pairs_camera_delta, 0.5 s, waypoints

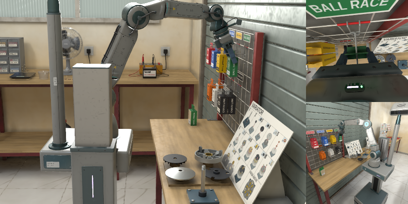R 356 -188 1784, 42 87 25, 7 24 -97, 53. Base. Camera 674, 1 -97 -24

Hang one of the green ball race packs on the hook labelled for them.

position x=+21 y=+3 z=+2 rotation rx=+0.0 ry=+0.0 rz=-0.1 grip=-3 | base forward=+0 left=+0 turn_left=+0.0
